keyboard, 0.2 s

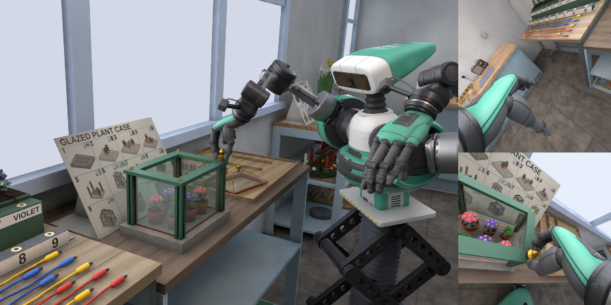R -5 338 1207, -1 100 -1, -69 0 73, 17, tips 15 30 124, 24 62 125, 7 61 125, -10 43 56, -22 41 51. L 315 248 764, 0 100 -1, 81 0 58, 96, tips 15 12 123, 21 -106 124, 4 -106 125, -13 -107 122, -28 -104 102. Base. Camera 550, 1 26 96, 100 -5 0

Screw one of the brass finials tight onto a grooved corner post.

R> d1 s1 e7 x15
